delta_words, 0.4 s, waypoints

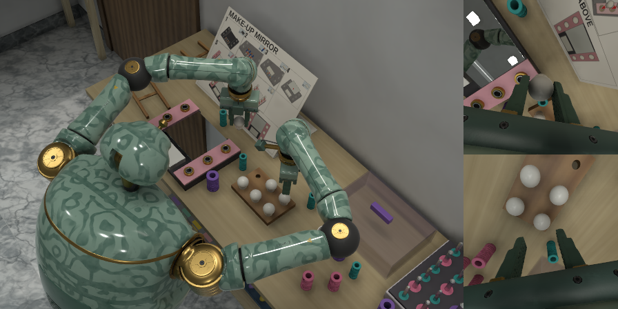R 158 1318 914, 0 100 -1, 13 1 99, 46. L 26 1307 1132, 0 100 0, 99 0 -13, 34. Base. Camera 1438, 0 79 61, 100 0 0

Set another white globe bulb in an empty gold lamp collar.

R down 79 away 2 cw 1 L right 0 close 3 B500500500
